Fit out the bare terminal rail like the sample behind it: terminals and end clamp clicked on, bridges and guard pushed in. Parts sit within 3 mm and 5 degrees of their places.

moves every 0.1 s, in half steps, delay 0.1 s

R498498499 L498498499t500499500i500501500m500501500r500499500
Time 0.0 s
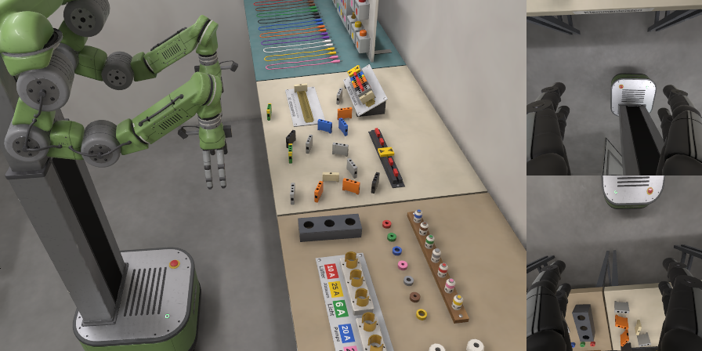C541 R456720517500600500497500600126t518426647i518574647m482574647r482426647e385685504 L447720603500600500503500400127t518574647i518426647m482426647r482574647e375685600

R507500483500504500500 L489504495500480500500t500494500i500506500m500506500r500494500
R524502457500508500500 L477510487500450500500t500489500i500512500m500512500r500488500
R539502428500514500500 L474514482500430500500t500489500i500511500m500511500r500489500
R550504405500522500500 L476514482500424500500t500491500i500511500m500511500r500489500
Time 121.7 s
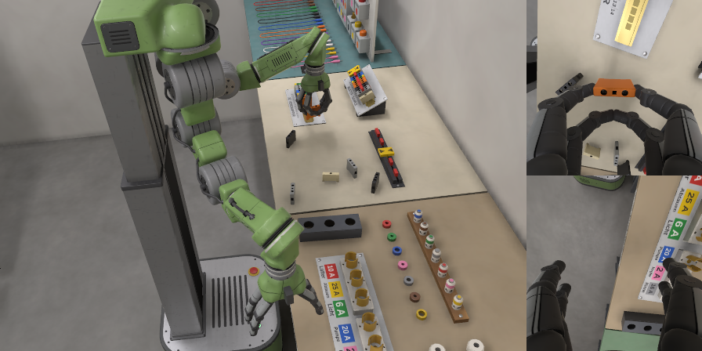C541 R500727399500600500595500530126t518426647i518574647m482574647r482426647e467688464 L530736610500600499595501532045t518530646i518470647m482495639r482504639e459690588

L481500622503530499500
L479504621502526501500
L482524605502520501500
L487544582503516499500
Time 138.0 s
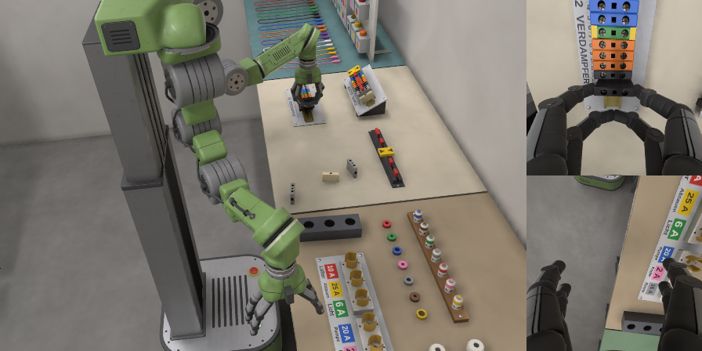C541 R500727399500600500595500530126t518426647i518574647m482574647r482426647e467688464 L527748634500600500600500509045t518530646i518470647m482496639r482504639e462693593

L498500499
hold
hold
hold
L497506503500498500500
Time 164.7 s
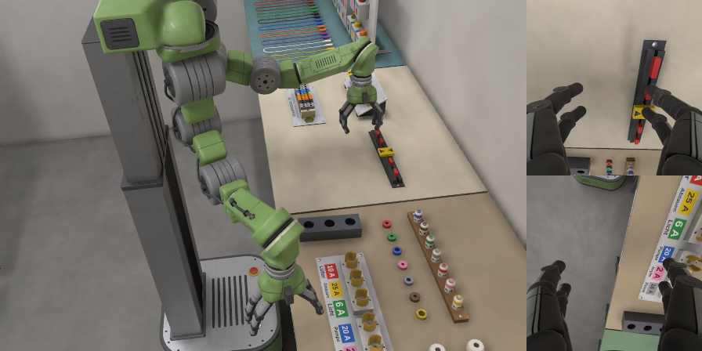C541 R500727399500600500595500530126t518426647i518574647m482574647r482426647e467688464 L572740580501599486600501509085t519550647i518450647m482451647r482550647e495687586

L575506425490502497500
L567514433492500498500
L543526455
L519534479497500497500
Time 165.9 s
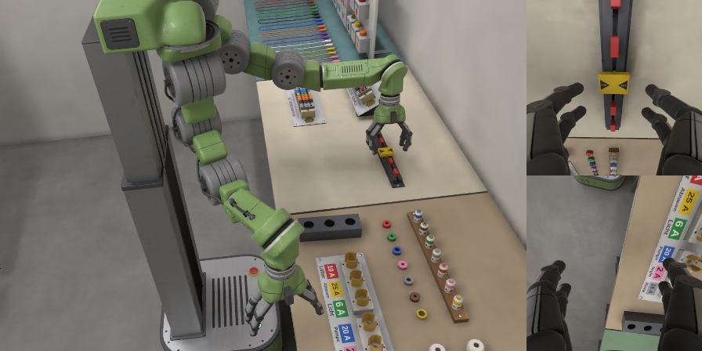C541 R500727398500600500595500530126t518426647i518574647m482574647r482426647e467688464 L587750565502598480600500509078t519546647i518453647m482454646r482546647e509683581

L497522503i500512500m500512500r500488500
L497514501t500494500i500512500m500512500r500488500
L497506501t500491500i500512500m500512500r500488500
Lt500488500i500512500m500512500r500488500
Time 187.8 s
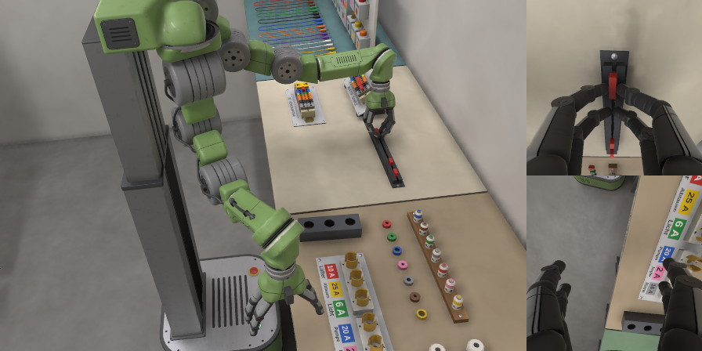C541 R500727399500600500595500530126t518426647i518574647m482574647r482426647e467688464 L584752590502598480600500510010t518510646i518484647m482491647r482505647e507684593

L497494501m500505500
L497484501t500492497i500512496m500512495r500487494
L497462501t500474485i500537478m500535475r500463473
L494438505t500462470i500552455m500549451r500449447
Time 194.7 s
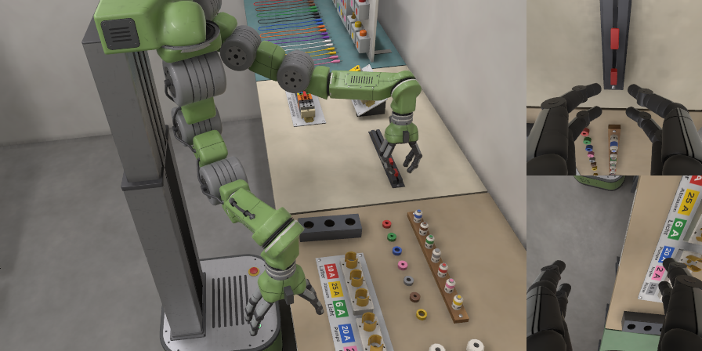C541 R500727399500600500595500530126t518426647i518574647m482574647r482426647e467688464 L589746536502598480600500509035t518525646i518475646m482475646r482525647e514677568

L496512505t500498500i500502500m500502500r500497500
L496526507t500496500i500504500m500505500r500495500
L496526507t500496500i500504500r500495500
L496518505t500496500i500504500m500505500r500495500
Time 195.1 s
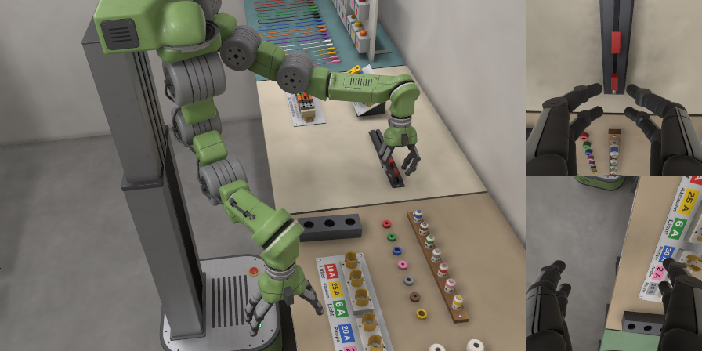C541 R500727398500600500595500530126t518426647i518574647m482574647r482426647e467688464 L589750537502598480600500509029t518522646i518478646m482478646r482521647e514678568

L497512503t500496500i500504500m500505500r500495500
Lt500496500i500504500m500504500r500495500
Lt500496500i500504500m500505500r500495500
L497500501t500496500i500504500m500505500r500495500
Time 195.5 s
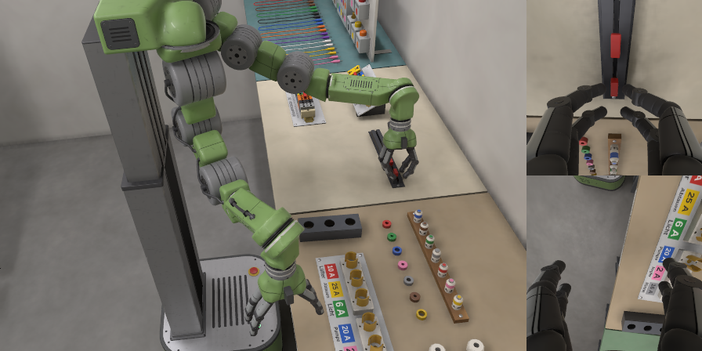C541 R500727399500600500595500530126t518426647i518574647m482574647r482426647e467688464 L589752537502598480600500509019t518517646i518482646m482483646r482516647e514678568

Lt500496500i500504500m500505500r500495500
Lt500496500i500504500m500505500r500494500
Lt500496500i500504500m500505500r500494500
Lt500496500i500504500m500505500r500494499
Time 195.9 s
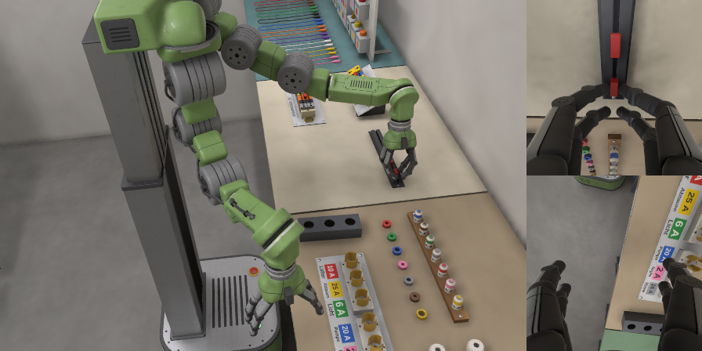C541 R500727399500600500595500530126t518426647i518574647m482574647r482426647e467688464 L589752537502598480600500510009t518512646i518487646m482489647r482509647e514678568

Lt500496500i500504500m500505500r500495499
Lt500501500i500499500m500505500
L497496501t500489495i500516493m500515493r500485493
L497494501t500471482i500540473m500538472r500462472
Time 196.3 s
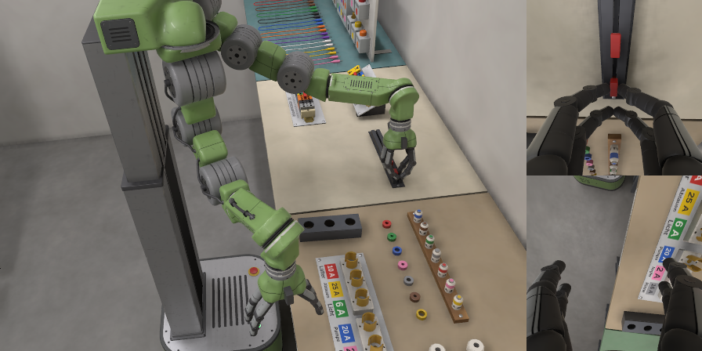C541 R500727399500600500595500530126t518426647i518574647m482574647r482426647e467688464 L589752537502598480600500510006t518510646i518488646m482494647r482506646e514678568

L497484501t500459467i500553449m500550446r500449446
L497462503t500458464i500554444m500551442r500449441
L494440506r500449442
L482430526t500460466m500550444
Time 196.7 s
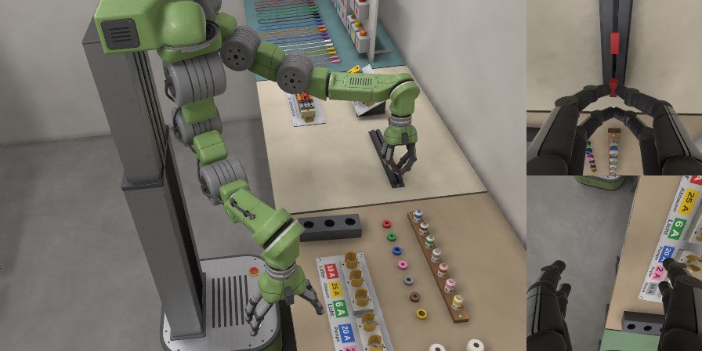C541 R500727398500600500595500530126t518426647i518574647m482574647r482426647e467688464 L589743538502598480600500509003t518507644i518489646m482495645r482504645e513678568

L466430548t500461467i500555444r500449443
L449456576
L436484600
L431500608
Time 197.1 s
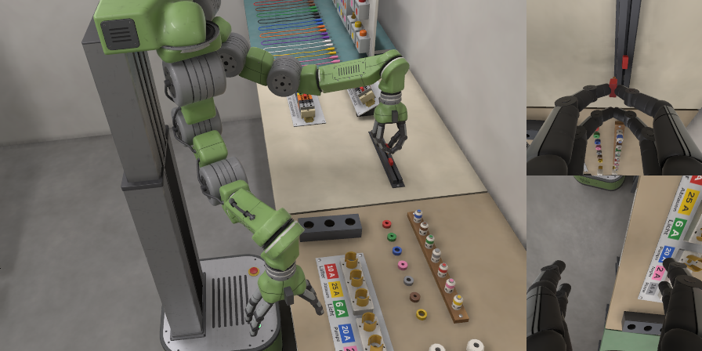C541 R500727399500600500595500530126t518426647i518574647m482574647r482426647e467688464 L580735552503598480600499510003t518507644i518489646m482495645r482504645e502686576

L431502608
L429502608
L430500606
L429502608
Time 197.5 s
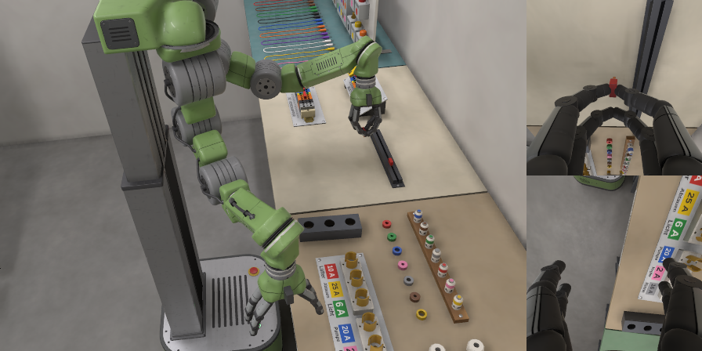C541 R500727399500600500595500530126t518426647i518574647m482574647r482426647e467688464 L565735575503598480600499510003t518507644i518489646m482495645r482504645e488692586

L429502608
L431502608
L430502610
L428502610
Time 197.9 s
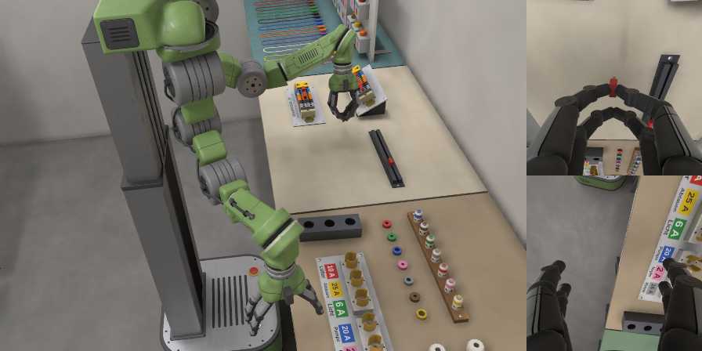C541 R500727399500600500595500530126t518426647i518574647m482574647r482426647e467688464 L551735599503598480600499510003t518507644i518489646m482495645r482504645e477693592

L429502608
L430502606
L432502607
L432502605t501461468i500555443
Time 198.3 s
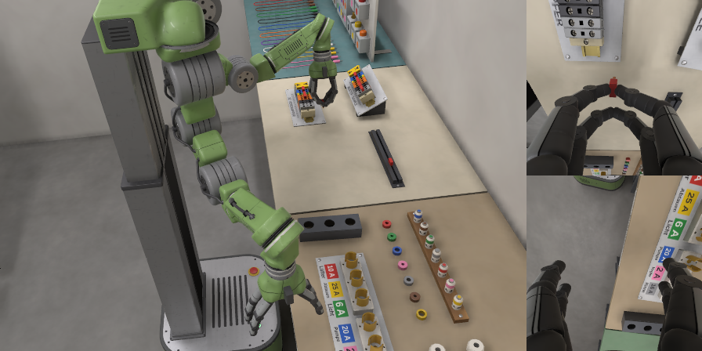C541 R500727399500600500595500530126t518426647i518574647m482574647r482426647e467688464 L536735621503598480600499510003t518507644i518489646m482495645r482504645e469691597

L437506596
L454520569
L473528540
L486520517
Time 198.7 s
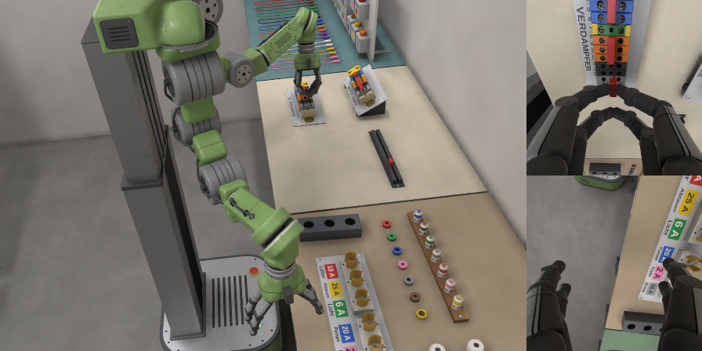C541 R500727399500600500595500530126t518426647i518574647m482574647r482426647e467688464 L527738637502598479600500509003t519507644i518489646m482495645r482504645e467691601

hold
hold
hold
L499502502501500503500
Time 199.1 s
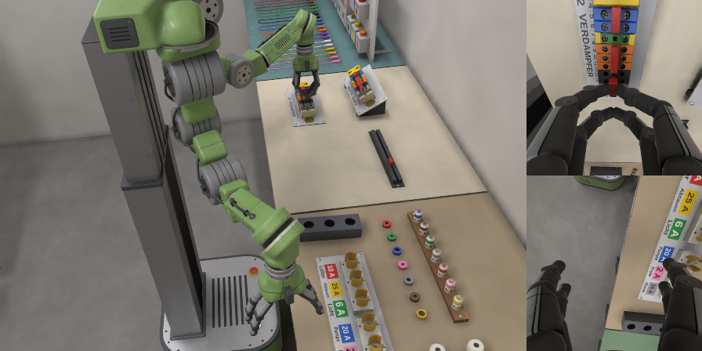C541 R500727399500600500595500530126t518426647i518574647m482574647r482426647e467688464 L526739637502598480600500509003t519507644i518489646m482495645r482504645e467691601

L501506503500502508500
L501510503499504510500
L501510503500502506500
L499510502
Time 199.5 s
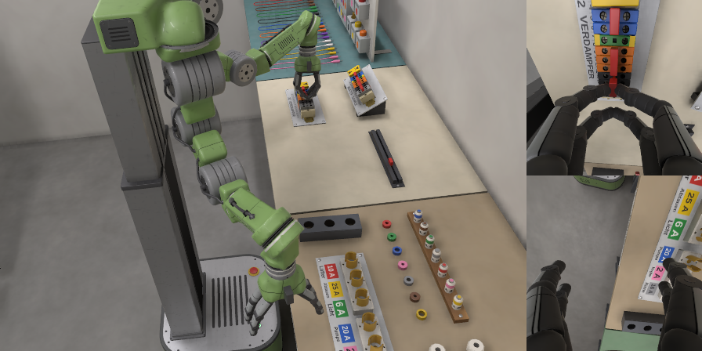C541 R500727399500600500595500530126t518426647i518574647m482574647r482426647e467688464 L527741638496598480600506508003t519507644i518489646m482495645r482504645e470690602

L496510499
L496510499
L496514501
L497514501
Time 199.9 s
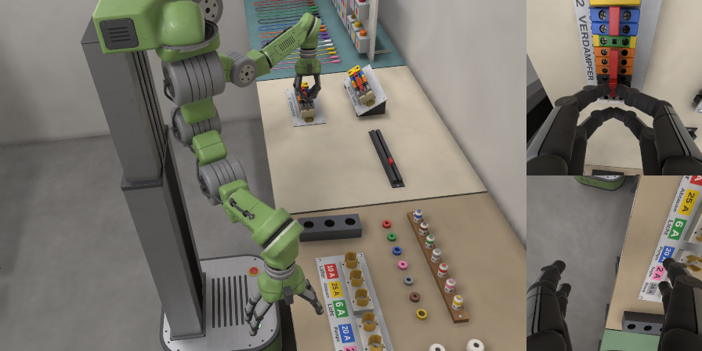C541 R499727399500600500595500530126t518426647i518574647m482574647r482426647e467688464 L526743637496598480600506508003t519507644i518489645m482495645r482504645e469691602

L497516501
L497518501
L497518501t499461469i500555442
L497518501
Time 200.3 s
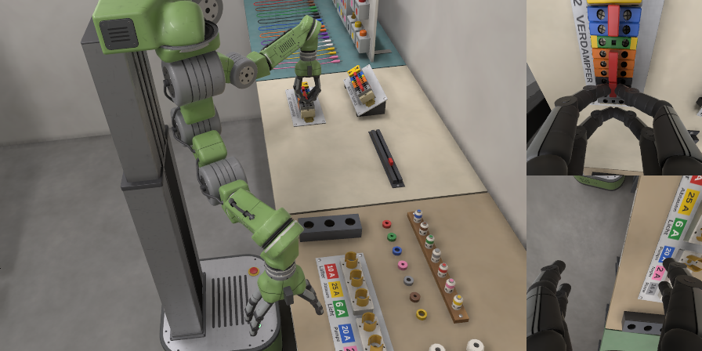C541 R500727398500600500595500530126t518426647i518574647m482574647r482426647e467688464 L527745637496598481600505508003t518507644i518488645m482495645r482504645e469692602

L496516499
L496516499
hold
Lt501462470e499482502
Le499482502
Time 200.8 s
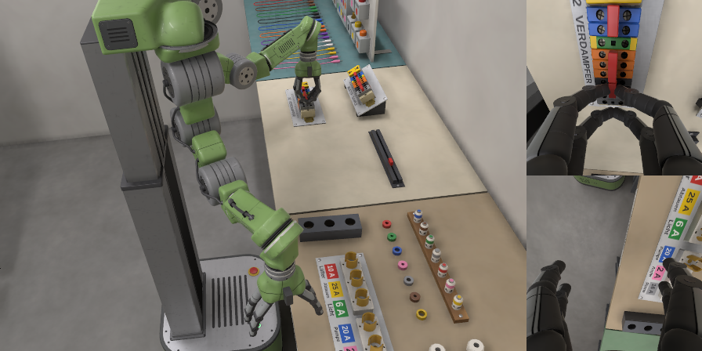C541 R499727398500600500595500530126t518426647i518574647m482574647r482426647e467688464 L527745637496598481600505508003t518506644i518488645m482495645r482504645e469692602

Le499486502
Le499488502
L496516501
Le499488502
L496512501t500479488i500537478m500533477r500467477
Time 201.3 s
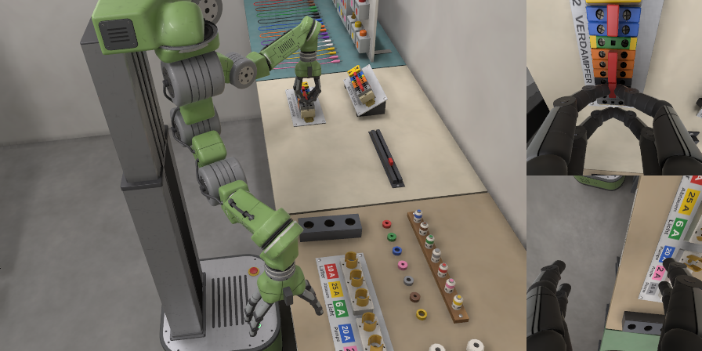C541 R499727398500600500595500530126t518426647i518574647m482574647r482426647e467688464 L527745637496598481600505508003t519506644i518488645m482495645r482504645e469691602

L497504501498500499500t501500500i500501500m500501500r500499500
L497500501500500500500t500501500i500499500m500499500r500501500
L500500500t500501500i500499500
L501486496t500501499i500499499m500500499r500501499
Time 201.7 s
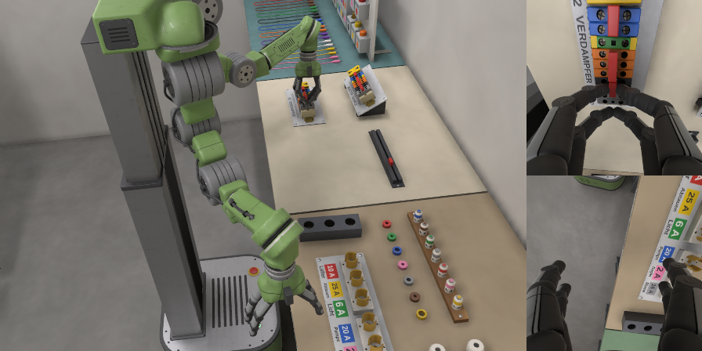C541 R500727399500600500595500530126t518426647i518574647m482574647r482426647e467688464 L527745637496598482600505508008t519509645i518486646m482493646r482506646e469691601

L506462487t500502499m500499499r500501499
L523456465t500510501i500492500m500489500r500512500
L546472433t500515502i500487501m500484501r500517501
L561488410499500497500t500512502i500490501m500485501r500516501
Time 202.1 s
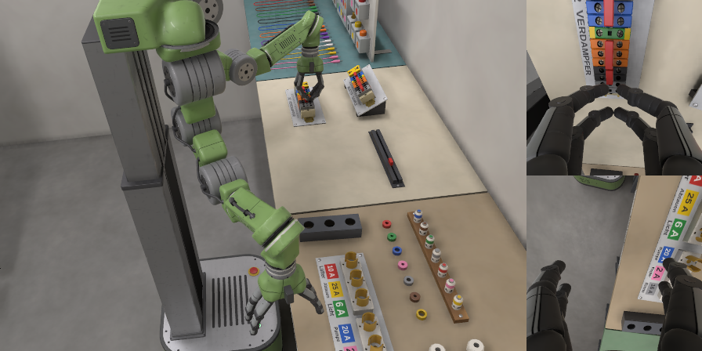C541 R499727399500600500595500530126t518426647i518574647m482574647r482426647e467688464 L532738629496598482600505508024t519518645i518478646m482484646r482516645e471688599

L567496404i500496501
L569498404499500497500r500504501e531504480
L570498402t500501500e534502479
L568498402499500496500e538502478
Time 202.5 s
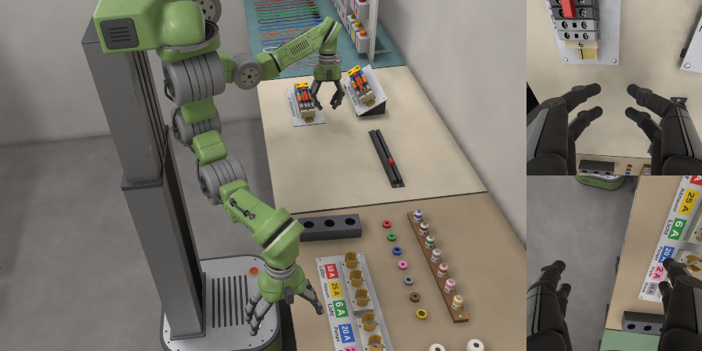C541 R500727399500600500595500530126t518426647i518574647m482574647r482426647e467688464 L546738611497598482600505508035t519524646i518474647m482475646r482525647e478689595

Re500500500 L568498402497500495500e543504478
L568498402
L568498402
L569498404499500496500
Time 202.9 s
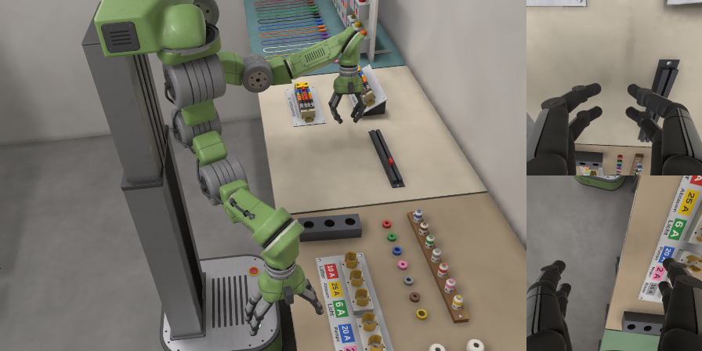C541 R500727399500600500595500530126t518426647i518574647m482574647r482426647e467688464 L561738589498598481600503508035t519525646i518474647m482475646r482525647e488689589

L569500404
L570498402497500495500
L570496402
L567502405497500495500
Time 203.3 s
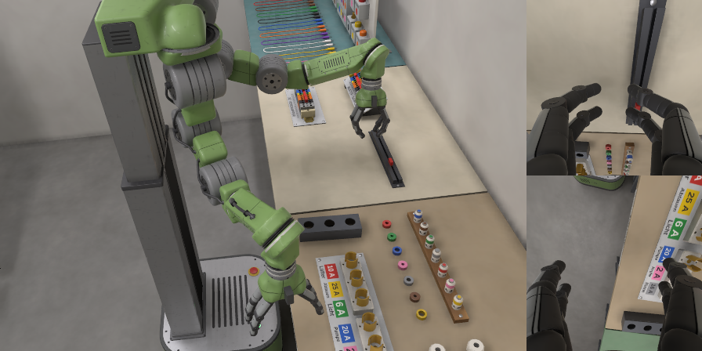C541 R500727399500600500595500530126t518426647i518574647m482574647r482426647e467688464 L578738564499598481600502507035t519525646i518474647m482475646r482525647e502685581

L563512413
L548526433
L525540466
L506538494
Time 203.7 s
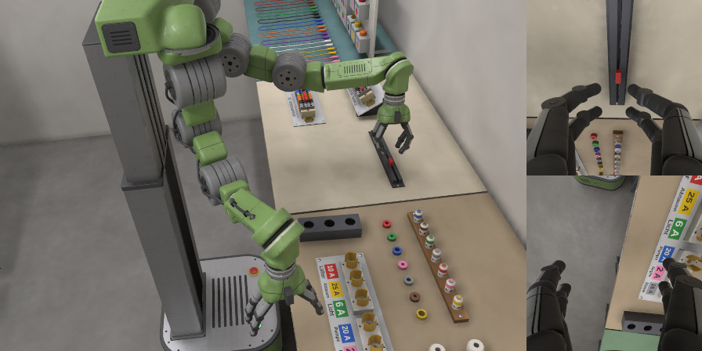C541 R500727398500600500595500530126t518426647i518574647m482574647r482426647e467688464 L588743549500598481600501507035t519525646i518474647m482475646r482525647e511680574

hold
hold
hold
hold
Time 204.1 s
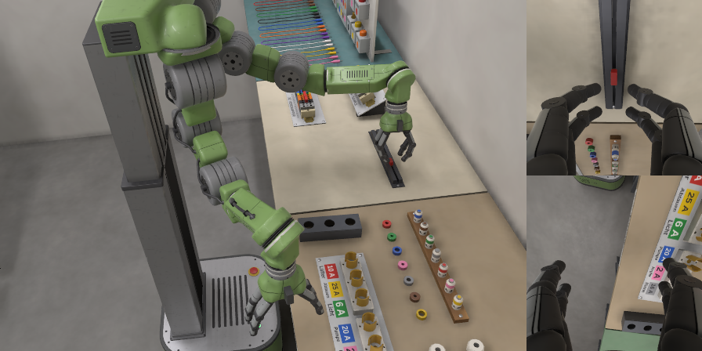C541 R500727399500600500595500530126t518426647i518574647m482574647r482426647e467688464 L588746550501598480600500507035t519525646i518474647m482475646r482525647e511681574

L498500499
L497502501t500498501i500503500m500502500r500497500
L497512503501498498500t500496501i500505500m500504500r500494500
L497524503t500496500i500505500m500504500
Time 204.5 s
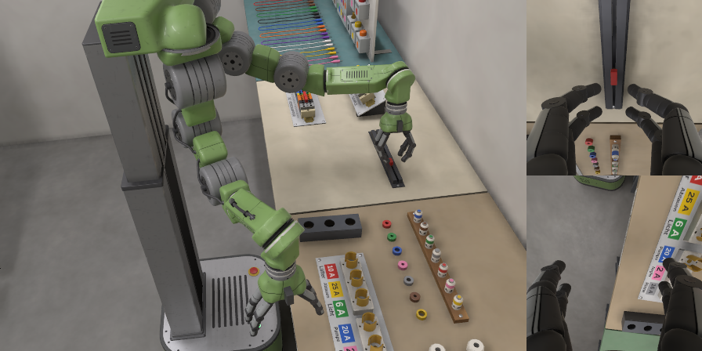C541 R500727398500600500595500530126t518426647i518574647m482574647r482426647e467688464 L588746550501598480600500508032t519524647i518476647m482476646r482524647e511681574

L495526503t500494500i500505500m500504500r500494500
L497520501t500494500i500505500m500504500r500494500
L497514501t500495500i500505500m500504500r500494500
Lt500495500i500505500m500504500r500494500
